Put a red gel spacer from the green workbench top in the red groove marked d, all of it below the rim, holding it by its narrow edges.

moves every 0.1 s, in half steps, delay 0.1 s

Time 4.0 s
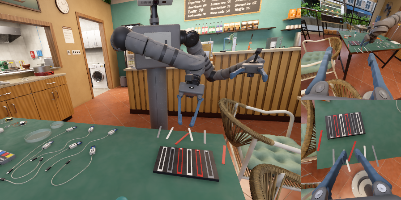C519 R534577376474584452405486527027e475489419 L619541425439518423422497562124e624558546

R503508494500500500500
hold
hold
R500500500
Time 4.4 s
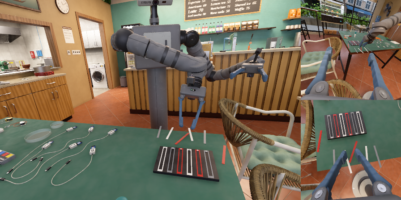C519 R535578375474584452405486527027e476490419 L619541425439518423422497562124e624558546

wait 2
R495508498500500500492
R488518495
R483532494
R483540494
R488538495
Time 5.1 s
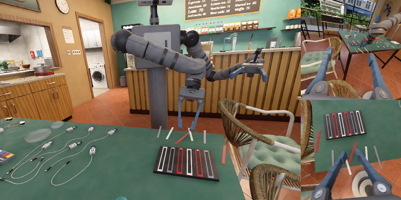C519 R533581375474584452405486527020e474493419 L619541425439518423422497562124e624558546

R494528497
R496518497
R498512501
R497506504
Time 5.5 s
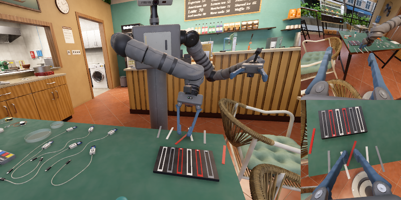C519 R531586374474584452405486527019e474496419 L619541425439518423422497562124e624558546

R497502511
R494502517
R493502525
R491502525
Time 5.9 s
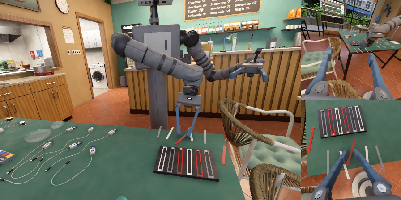C519 R531586376474584452405486527019e473495419 L619541425439518423422497562124e624558546

R490502526e496486497
R490502526e499482498
R490502526e501480497
R491502525
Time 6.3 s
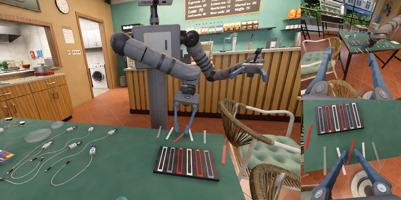C519 R529586380474584452405486527019e472492418 L619541425439518423422497562124e624558546

R490502524
R491502521
R494502517500500500505
R497496511499504498500
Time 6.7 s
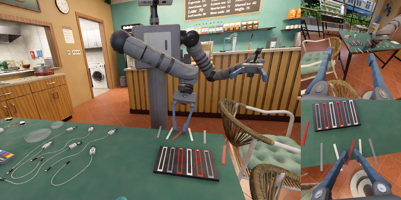C519 R528586384474584452405486527019e471491418 L619541425439518423422497562124e624558546

R502490508498506497500
R512482514496512493500
R520476523494516490500
R526476538493520488500
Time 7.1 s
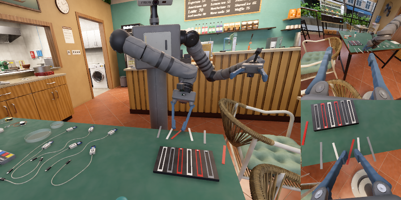C519 R529585386475584452406490531024e472490418 L619541425439518423422497562124e624558546

R528482546492522486500e526486506
R525490541494518490500e529486507
R518498529495514491500e526486506
R509500516
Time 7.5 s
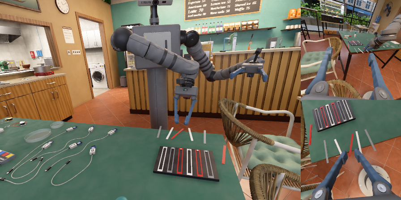C519 R533582393475584451409498542024e476488419 L619541425439518423422497562124e624558546

R504502507498506497500
R502500503
hold
hold
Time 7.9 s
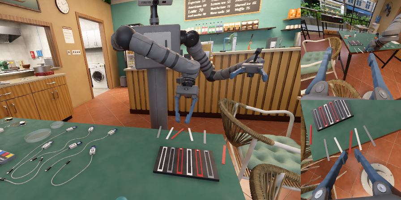C519 R534582395475584451411500545024e477488419 L619541425439518423422497562124e624558546

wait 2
R507496501495506503495
R512494500491512508500
R510504494484520512500
R501516486480524514500
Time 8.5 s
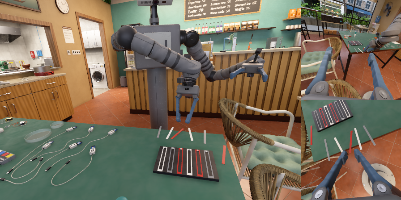C519 R535581395471581450413500549024e483488421 L619541425439518423422497562124e624558546

R491528480478524514500
R486532478481520511500
R486528483484516509500
R488520486490510506500
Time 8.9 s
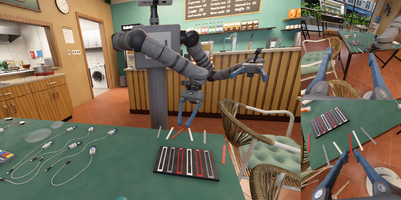C519 R534586391458573445420500561019e492493425 L619541425439518423422497562124e624558546

R493512492493506504500
R496506493
R498504497
hold
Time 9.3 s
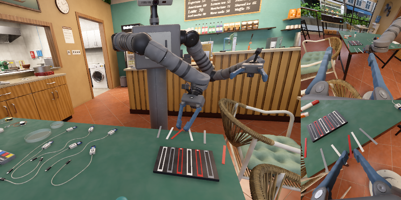C519 R532588390454569444423500564019e494495426 L619541425439518423422497562124e624558546

hold
hold
hold
R500500500500500500487
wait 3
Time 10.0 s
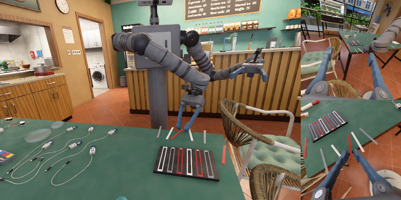C519 R532588390454569444423500564018e494495426 L619541425439518423422497562124e624558546

hold
hold
R500496500
R500488500
R500476500
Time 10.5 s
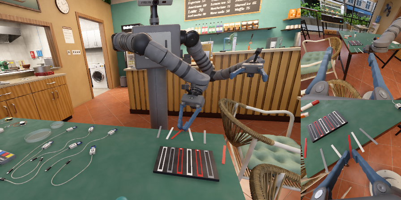C519 R532588390454569444423500564007e494494426 L619541425439518423422497562124e624558546

R499466498
R499462494
R498468492
R498478492
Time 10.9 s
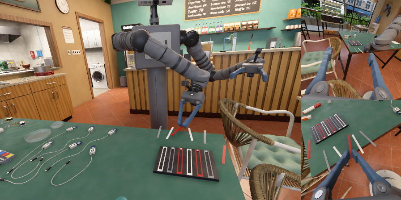C519 R532582389455569444423500563007e493490425 L619541425439518423422497562124e624558546

R500488496
hold
hold
hold
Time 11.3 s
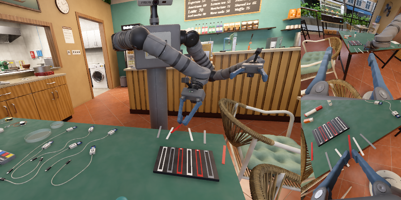C519 R532580388454569444423500564007e492489425 L619541425439518423422497562124e624558546

R496496481502494499500
R491492459503486496500
R485488428503478494500
R480490408504474491500
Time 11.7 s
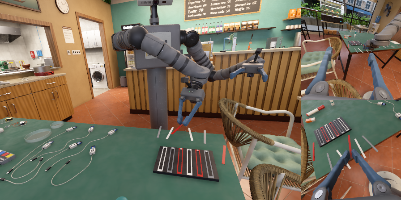C519 R531579383459571442419501559007e488487423 L619541425439518423422497562124e624558546

R479492397504470491500
R477498394504468491500
R477504394504466491500
R479510397503466489500
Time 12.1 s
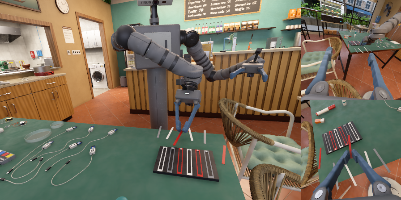C519 R527579365473574438410504543007e474487418 L619541425439518423422497562124e624558546

R482514414503468489500
R487516436504472491500
R492516461503478494500
R496514477502484495500
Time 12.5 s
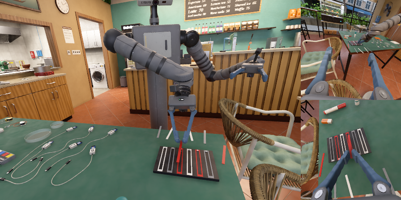C519 R525581353488577437404507528007e463491417 L619541425439518423422497562124e624558546

R499508489500490496500
R501506497
hold
R500502500500498500500
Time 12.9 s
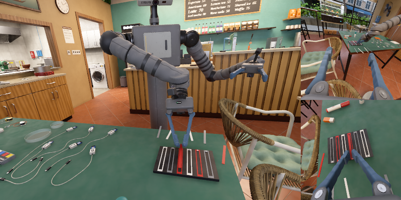C519 R525582351492577437403509524007e461492416 L619541425439518423422497562124e624558546

hold
hold
hold
R499504498
R498508497
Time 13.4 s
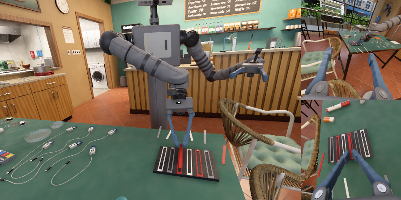C519 R524582351492577437403509523007e460492416 L619541425439518423422497562124e624558546

R498510497
R498508497
R497504495
R497502495
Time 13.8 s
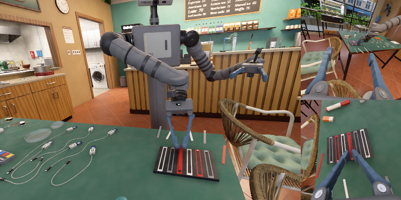C519 R524584350492577437403509523007e461493417 L619541425439518423422497562124e624558546

R497502495
R498502497
hold
R501502497
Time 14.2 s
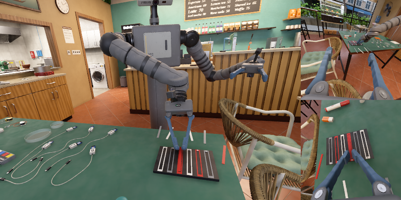C519 R524584350492577437403509523007e460493417 L619541425439518423422497562124e624558546

hold
hold
hold
hold
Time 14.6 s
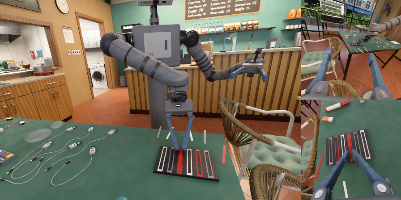C519 R524584349492577437403509523007e461494417 L619541425439518423422497562124e624558546

hold
R500500500500498500507
hold
hold
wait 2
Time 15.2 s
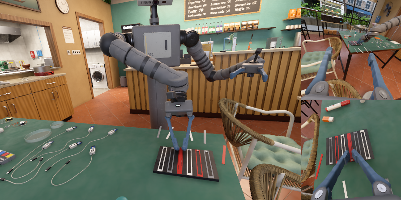C519 R524584349493577437403509522014e460494417 L619541425439518423422497562124e624558546

hold
R500494500
R499484503503500501500
R500468509508500502500
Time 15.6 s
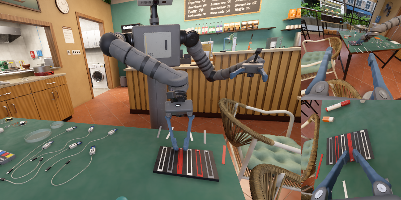C519 R524584350492577437403509522014e460493416 L619541425439518423422497562124e624558546

R503450517511500503500
R507436528512500505516
R509426545515500506500
R513426555515500506500
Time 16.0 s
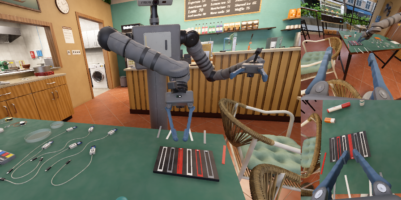C519 R525574354491581442403505522014e459485416 L619541425439518423422497562124e624558546

R512432558513500507500
R511448551510500506500
R509462541507500505500
R506476527
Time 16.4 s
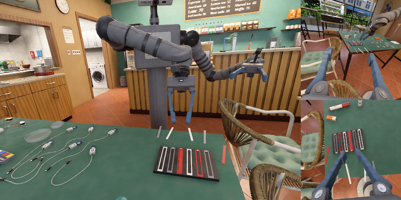C519 R526564363489584447402501522030e459476417 L619541425439518423422497562124e624558546

hold
hold
hold
hold
hold
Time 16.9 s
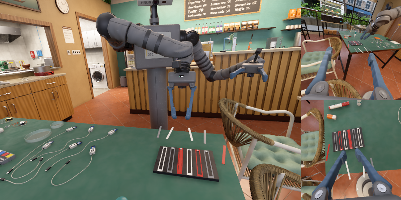C519 R527562365488584448403500522030e460475417 L619541425439518423422497562124e624558546

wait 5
R500500500502500499500
hold
R500500500
hold
hold
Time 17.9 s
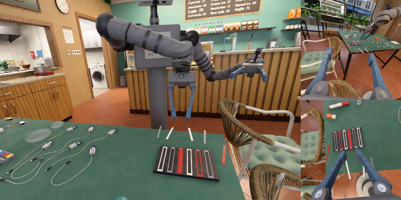C519 R527562365488585449403500522030e459475417 L619541425439518423422497562124e624558546

hold
hold
hold
hold
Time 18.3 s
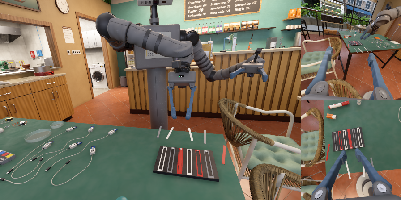C519 R527562365488585449403500522030e459475417 L619541425439518423422497562124e624558546

done
